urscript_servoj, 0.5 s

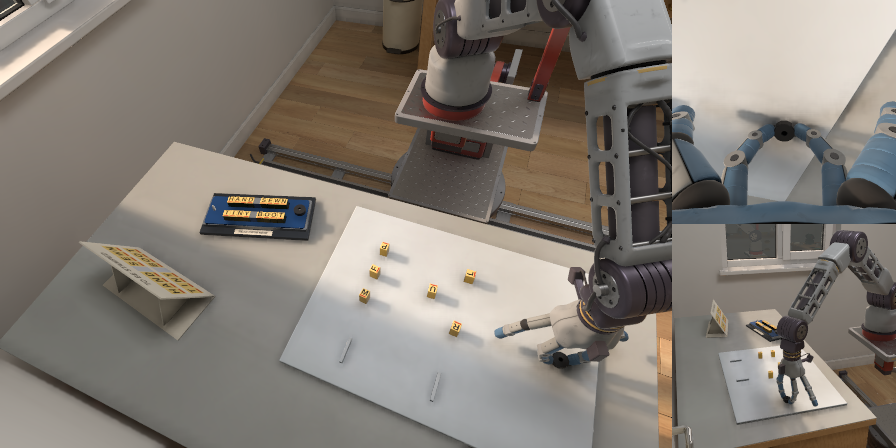R joints -30 49 84 0 47 -79, 847 324 30, -1 -1 -100, -34 94 -1, 126, tips 19 -99 131, 18 103 128, -18 19 150, -18 -19 150. Torso joints 386. Camera 1184 109 758, -50 -29 -82, -39 92 -8
servoj([-0.5292, 0.8604, 1.4740, -0.0043, 0.8179, -1.3839])
rq_move(0)
set_thumb([0.019, -0.099, 0.131])
set_index([0.018, 0.103, 0.128])
set_middle([-0.018, 0.019, 0.150])
set_ring([-0.018, -0.019, 0.150])
set_torso([0.386])

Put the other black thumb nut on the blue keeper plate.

servoj([-0.5247, 0.8023, 1.4697, -0.0038, 0.8831, -1.3892])
set_thumb([0.018, -0.099, 0.130])
set_middle([-0.018, 0.008, 0.147])
set_ring([-0.018, -0.008, 0.147])
